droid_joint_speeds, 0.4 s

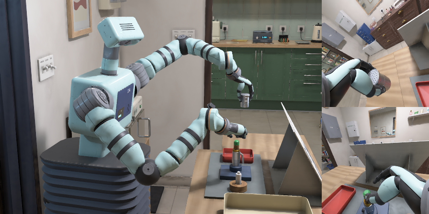R joints 49 20 -23 102 65 -79 84, 548 30 177, -6 76 -64, 100 9 1, 19, tips 13 17 104, 13 61 105, 5 37 62. L joints 116 80 -103 106 102 -94 120, 545 333 254, 0 0 -100, -76 -65 0, 28, tips 13 -19 105, 18 -60 105, 3 -58 105. Torso joints 236. Camera 726 -1706 729, -26 93 -24, 96 26 -1

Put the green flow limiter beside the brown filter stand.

[-0.06, -0.10, -0.07, -0.09, -0.14, 0.12, -0.06, 0.80, -0.001, 0.001, 0.001, -0.001, -0.001, 0.001, 0.000, 0.001, 0.001, 0.00, 0.00, 0.00, 0.00, 0.00, 0.00, 0.00, 0.84, 0.000, 0.000, 0.000, 0.000, 0.000, 0.000, 0.000, 0.000, 0.000, 0.000]
